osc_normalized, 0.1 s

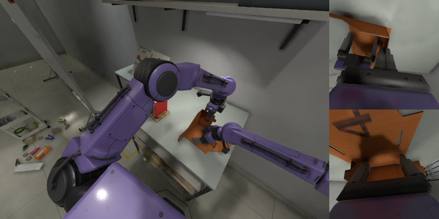R 504 46 819, 14 57 -81, -97 25 0, 85. L 583 36 913, 1 -2 -100, 98 -21 2, 5. Base. Camera 113 42 1395, 58 36 -73, 53 -85 0

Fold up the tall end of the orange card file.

[-0.003, 0.004, 0.026, 0.000, 0.000, 0.000, -0.81, -0.002, -0.003, 0.000, -0.015, -0.020, -0.004, 0.99, 0.000, 0.000, 0.000]
